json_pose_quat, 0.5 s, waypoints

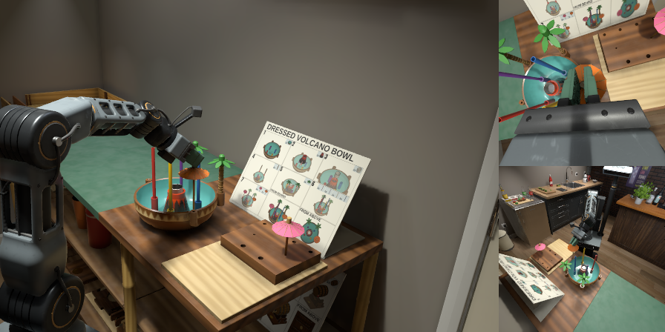R 541 -3 247, 67 -35 -66, -47 -88 0, 11. Base. Camera -345 -635 668, 82 43 -37, 49 -87 6
{"arm": {"position": [0.541, -0.003, 0.247], "rotation": [0.098, 0.884, -0.220, 0.402], "gripper": 0.011}, "base": [0.000, 0.000, 0.000]}

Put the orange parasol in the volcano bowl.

{"arm": {"position": [0.540, -0.004, 0.216], "rotation": [0.099, 0.886, -0.214, 0.400], "gripper": 0.007}}
